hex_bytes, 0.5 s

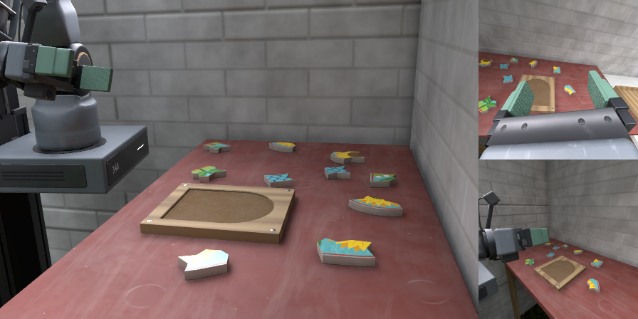R -235 67 710, 95 7 -29, -25 -34 -91, 94. Camera 1176, -1 29 96, 100 3 0

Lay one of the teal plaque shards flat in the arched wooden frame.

78181B96084974484B572
